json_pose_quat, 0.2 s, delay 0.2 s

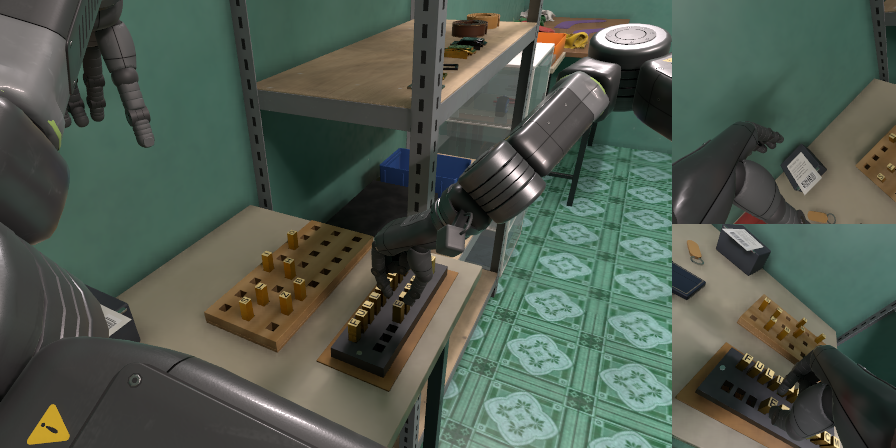R 449 -86 851, 5 1 -100, 98 21 5, 8, tips 15 30 124, 15 61 126, 6 45 63, -10 43 56, -22 42 51. L 620 161 1133, 0 0 -100, -100 0 0, 96, tips 15 12 123, 21 -106 124, 4 -106 125, -13 -107 122, -28 -104 102. Base. Camera 139 345 1283, 60 -61 -51, -73 -68 -5
{"right": {"position": [0.449, -0.086, 0.851], "rotation": [0.019, 0.630, 0.776, 0.019], "gripper": 0.008, "thumb": [0.015, 0.030, 0.124], "index": [0.015, 0.061, 0.126], "middle": [0.006, 0.045, 0.063], "ring": [-0.010, 0.043, 0.056], "little": [-0.022, 0.042, 0.051]}, "left": {"position": [0.620, 0.161, 1.133], "rotation": [0.000, 0.707, -0.707, -0.001], "gripper": 0.096, "thumb": [0.015, 0.012, 0.123], "index": [0.021, -0.106, 0.124], "middle": [0.004, -0.106, 0.125], "ring": [-0.013, -0.107, 0.122], "little": [-0.028, -0.104, 0.102]}, "base": [0.000, 0.000, 0.000]}

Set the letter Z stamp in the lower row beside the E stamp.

{"right": {"position": [0.495, -0.056, 0.861], "rotation": [0.010, 0.628, 0.778, 0.014], "gripper": 0.009, "index": [0.015, 0.064, 0.126], "middle": [0.007, 0.043, 0.071], "ring": [-0.010, 0.041, 0.063], "little": [-0.021, 0.040, 0.057]}, "left": {"rotation": [0.000, 0.707, -0.707, -0.002]}}
